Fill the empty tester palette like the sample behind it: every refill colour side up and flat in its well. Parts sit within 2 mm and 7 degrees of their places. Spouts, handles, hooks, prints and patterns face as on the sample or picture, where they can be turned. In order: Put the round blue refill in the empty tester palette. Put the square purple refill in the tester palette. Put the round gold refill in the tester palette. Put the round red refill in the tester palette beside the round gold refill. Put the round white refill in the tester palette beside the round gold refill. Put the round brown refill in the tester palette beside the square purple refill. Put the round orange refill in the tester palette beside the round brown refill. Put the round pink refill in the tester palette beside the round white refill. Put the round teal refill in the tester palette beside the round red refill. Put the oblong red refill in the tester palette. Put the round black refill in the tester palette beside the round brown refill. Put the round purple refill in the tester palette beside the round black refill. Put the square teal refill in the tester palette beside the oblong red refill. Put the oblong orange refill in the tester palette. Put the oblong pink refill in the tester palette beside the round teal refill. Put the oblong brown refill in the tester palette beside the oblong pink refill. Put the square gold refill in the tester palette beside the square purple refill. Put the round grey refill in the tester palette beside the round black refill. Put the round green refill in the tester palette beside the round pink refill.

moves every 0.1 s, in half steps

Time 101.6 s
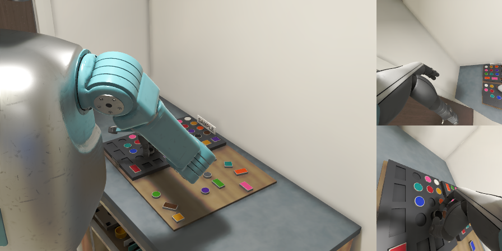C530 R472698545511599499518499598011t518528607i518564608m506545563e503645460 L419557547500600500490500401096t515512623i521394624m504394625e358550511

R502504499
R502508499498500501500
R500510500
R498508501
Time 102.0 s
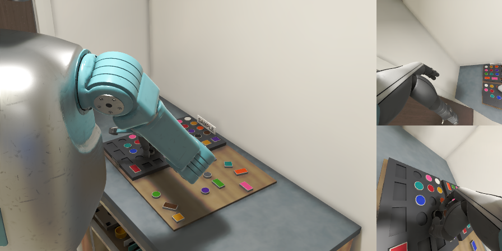C530 R472700545510599499518499598011t518528607i518564608m506545563e503645460 L419557547500600500490500401096t515512623i521394624m504394625e358550511

hold
R497502499
R497504499
R497506499
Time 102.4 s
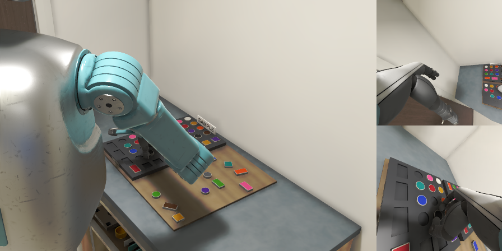C530 R471701545510599499518499598011t518528607i518564608m506545563e502645460 L419557547500600500490500401096t515512623i521394624m504394625e358550511

R500506500
hold
hold
hold
hold
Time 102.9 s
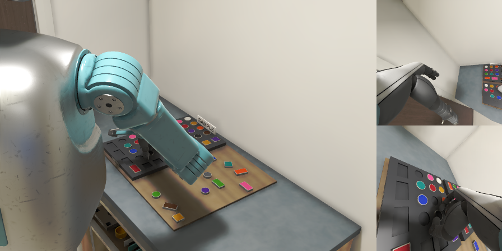C530 R471701545510599499518499598011t518528607i518564608m506545563e502645460 L419557547500600500490500401096t515512623i521394624m504394625e358550511

R502500499501500502500t500502499i501497499
R502500499502500504500t499500500i500499500
R500500500501500506500t500499500i500501500
R500496500501500506500t500498500i500502500
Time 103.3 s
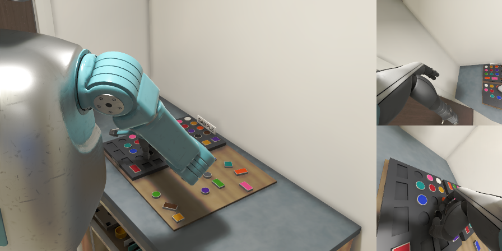C530 R471701544507600499518499598012t517528607i518565608m506545563e502645459 L419557547500600500490500401096t515512623i521394624m504394625e358550511

R504488498t500497500i500503500
R510478493t500497500i499505500m500499505
R524472477m500498507
R542468459i499502500m500499507
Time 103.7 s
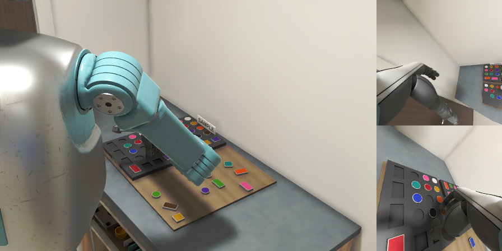C530 R474697542506600500518499598017t518525607i517569608m506543567e506644457 L419557547500600500490500401096t515512623i521394624m504394625e358550511

R562472440m500500506e569466445
R575480427499500503500m500501504e580454431
R583488420e580442422
R584496418500500504500m500500502e574432420
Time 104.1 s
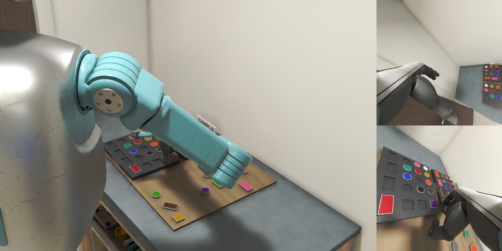C530 R490693526505600500518499598018t518524607i517570608m506544573e521635443 L419557547500600500490500401096t515512623i521394624m504394625e358550511

R584500418500500504500m500500501
R584506418500500504500
R579512425500500504500
R572518430
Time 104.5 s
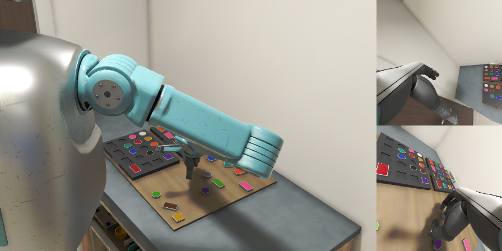C530 R507694510502600500518499598017t518524607i517570608m506544574e534618428 L419557546500600500490500401096t515512623i521394624m504394625e358550511

R558520442499500503500
R545522455499500503500
R529524472
R517520485
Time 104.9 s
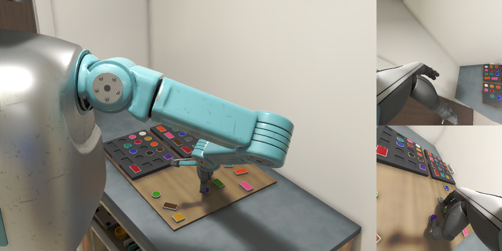C530 R515698502500600500518500598017t518524607i517570608m506544574e537608424 L419557547500600500490500401096t515512623i521394624m504394625e358550511

R506512495
hold
hold
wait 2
R498508501
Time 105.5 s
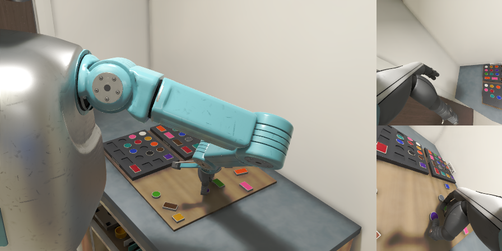C530 R516700501500600500518500598017t518524607i517570608m506544574e537609424 L419557547500600500490500401096t515512623i521394624m504394625e358550511

R498514501
R498518501
R501518502
R501514502
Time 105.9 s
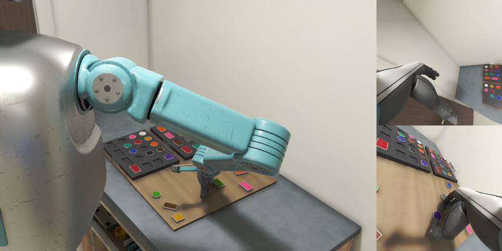C530 R516703501500600500518500598017t518524607i517570608m506544574e536612423 L419557547500600500490500401096t515512623i521394624m504394625e358550511

R500510500
hold
hold
hold
Rt500505500i501495500
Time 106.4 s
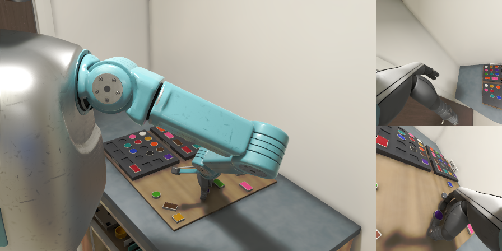C530 R516704501500600500518500598017t518524607i517570608m506544574e535613423 L419557547500600500490500401096t515512623i521394624m504394625e358550511

hold
Ri501495500
Ri500495500
Rt500498499i500499499
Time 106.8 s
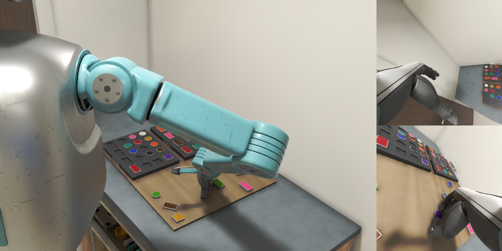C530 R516704501500600500518500598011t517528607i518564609m506544574e535613423 L419557547500600500490500401096t515512623i521394624m504394625e358550511

Rt500500498i500497498m500500499
Rt500504497i501496497m500500497
Rt500506498i501494498
R498494501m500500497
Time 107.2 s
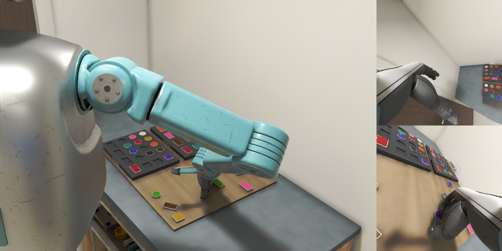C530 R516704501500600500518500598011t518528607i518564608m506544571e535613423 L419557547500600500490500401096t515512623i521394624m504394625e358550511

R496486504t500503499i501495499m500500497
R487476513t500501499i501496499m500500497
R472466530m500500497
R454464547m500500497
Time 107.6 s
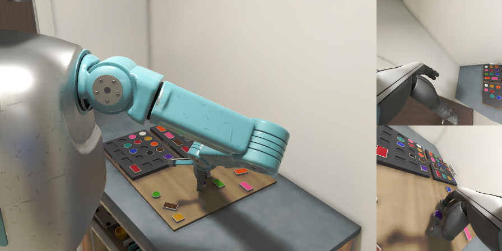C530 R512699506500600500518500598011t518528607i518564608m506544567e536613425 L419557547500600500490500401096t515512623i521394624m504394625e358550511

R437468565
R427476577501500497500
R420482582500500496500
R420488582500500496500e445578572
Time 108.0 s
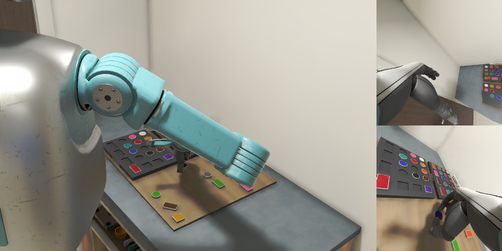C530 R496694521502600500518500598011t518528607i518564608m506544566e529627434 L419557547500600500490500401096t515512623i521394624m504394625e358550511

R419492583500500496500e438568582
R419496583499500494500
R419500583501500493500
R421504580501500493500i500496498m500500501
